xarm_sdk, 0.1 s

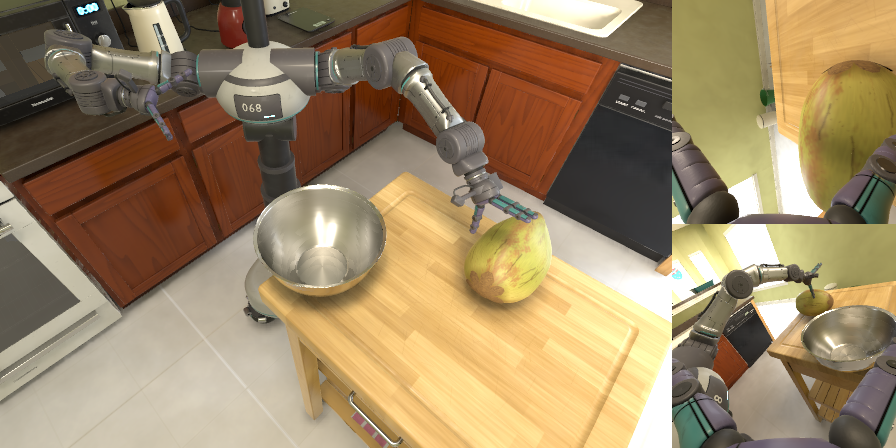R 308 -89 1239, 11 99 -7, 95 -13 -29, 83, tips 0 -73 78, 8 72 81, -8 72 81. L 514 470 1104, 71 40 -57, -50 -28 -82, 83, tips 0 73 78, 8 -73 80, -8 -73 80. Camera 937 179 1621, -65 0 -76, 2 100 -1
right.set_servo_cartesian([308.1, -88.9, 1239.1, -103.3, -72.4, 6.2])
right.set_gripper_position(850)
right.move_thumb(0.0, -73.1, 78.5)
right.move_index(7.6, 72.3, 80.5)
right.move_middle(-7.6, 72.3, 80.5)
left.set_servo_cartesian([513.8, 469.8, 1104.2, -124.9, 0.1, -60.6])
left.set_gripper_position(850)
left.move_thumb(0.0, 73.2, 78.3)
left.move_index(7.6, -72.7, 80.1)
left.move_middle(-7.6, -72.7, 80.1)

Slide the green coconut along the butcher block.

right.set_servo_cartesian([308.2, -88.9, 1239.1, -103.3, -72.4, 6.2])
right.move_thumb(0.0, -72.7, 78.9)
right.move_index(7.6, 72.8, 79.8)
right.move_middle(-7.6, 72.8, 79.8)
left.set_servo_cartesian([513.7, 471.5, 1106.4, -124.1, 0.2, -60.4])
left.move_thumb(0.0, 73.3, 78.2)
left.move_index(7.6, -73.3, 79.4)
left.move_middle(-7.6, -73.3, 79.4)
